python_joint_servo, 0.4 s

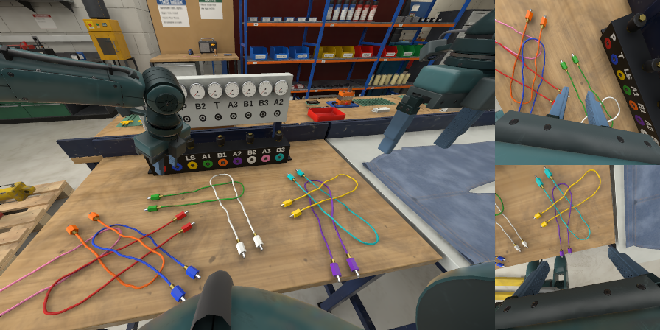R joints -3 115 31 113 -56 102 -145, 324 -355 296, 0 0 -100, 0 -100 0, 110. L joints 123 25 -117 101 99 -86 123, 478 149 178, 21 29 -93, 81 -58 0, 32. Torso joints 336. Base. Camera 114 -13 455, 77 -11 -63, -15 -99 0
right.servo_j([-0.060, 2.001, 0.538, 1.977, -0.978, 1.789, -2.536])
right.gripper.move(0.110)
left.servo_j([2.149, 0.443, -2.035, 1.771, 1.736, -1.501, 2.139])
left.gripper.move(0.032)
torso.move(0.336)
base.move(0.000, 0.000, 0.000)

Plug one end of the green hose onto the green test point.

left.servo_j([2.001, 0.337, -2.207, 1.537, 1.658, -1.576, 2.473])
